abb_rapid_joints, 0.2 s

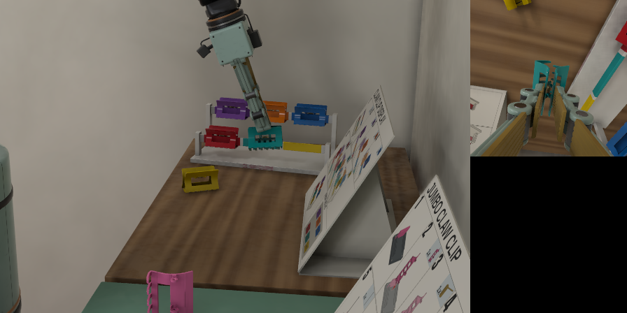R joints 32 42 111 -49 21 100, 654 -503 931, 4 -34 -94, 100 5 3, 16. Torso joints 160. Camera -1140 -656 1386, 95 11 -29, 12 -99 1
MoveAbsJ [32.4,41.5,111.0,-48.5,20.8,99.6], vmax, fine, tool0;
g_MoveTo 15.7;
Set_torso [159.7];

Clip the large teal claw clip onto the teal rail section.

MoveAbsJ [30.2,42.8,104.9,-39.2,26.9,96.4], vmax, fine, tool0;
g_MoveTo 13.2;
